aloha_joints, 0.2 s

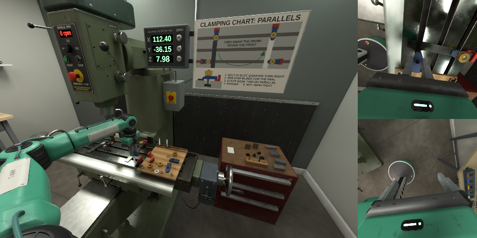R joints 162 71 -124 110 -57 115 -140, 393 -422 380, 0 0 -100, 0 -100 0, 110. L joints 67 80 -67 89 86 -90 -68, 523 612 52, 0 0 -100, 97 24 0, 24. Torso joints 676. Base. Head 32 24. Camera 132 50 552, 77 48 -41, 53 -85 0
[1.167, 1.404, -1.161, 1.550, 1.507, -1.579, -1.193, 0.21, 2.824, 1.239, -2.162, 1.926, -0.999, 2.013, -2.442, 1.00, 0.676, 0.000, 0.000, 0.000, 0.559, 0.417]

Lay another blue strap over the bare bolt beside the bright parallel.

[1.161, 1.404, -1.163, 1.549, 1.507, -1.571, -1.195, 0.00, 2.824, 1.239, -2.162, 1.926, -0.999, 2.013, -2.442, 1.00, 0.676, 0.000, 0.000, 0.000, 0.559, 0.417]
